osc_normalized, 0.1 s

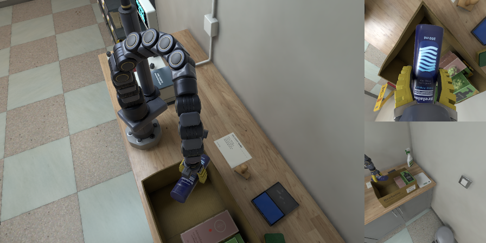R 363 -33 1140, 0 -1 -100, 95 31 0, 47. Camera 555 -211 1817, -44 35 -83, 68 73 -5

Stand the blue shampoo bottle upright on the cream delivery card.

[0.018, 0.051, 0.033, -0.043, -0.020, 0.087, 0.16]
